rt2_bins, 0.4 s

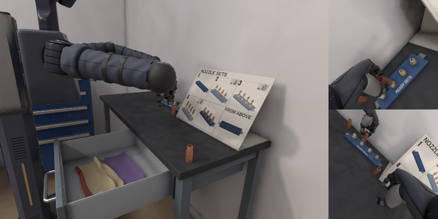R 515 -153 892, 0 0 -100, 100 10 0, 21, tips 15 22 124, 15 72 126, 7 43 73, -10 40 66, -21 39 60. L 696 56 887, 0 -1 -100, -96 30 0, 8, tips 16 -30 124, 16 -62 125, 7 -45 63, -10 -43 56, -22 -42 51. Base. Camera 4 -938 1147, 52 80 -30, 84 -54 3

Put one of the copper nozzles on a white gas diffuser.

0 128 128 128 128 128 128 198 128 128 128 128 128 128 128 128 128 128 128 128 128 128 128 129 129 125 128 128 128 255 128 128 128 128 128 128 128 128 128 128 128 128 128 128 128 128 128 128
